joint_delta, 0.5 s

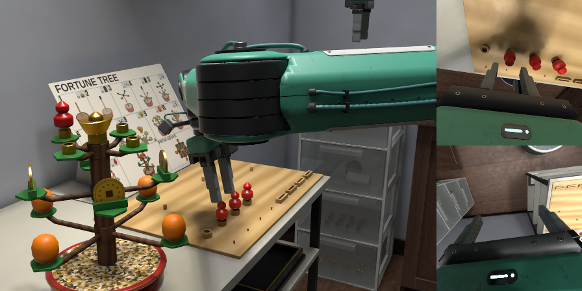R joints 155 75 -127 119 -64 106 -138, 410 -408 342, 0 0 -100, 0 100 0, 110. L joints 89 41 -97 99 -82 90 54, 554 193 79, -21 1 -98, -7 -100 0, 42. Torso joints 577. Base. Camera 184 998 431, 41 -87 -28, -91 -42 -1

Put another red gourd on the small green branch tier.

R499499500499500500500500 L480496491491480483496500 B500500500
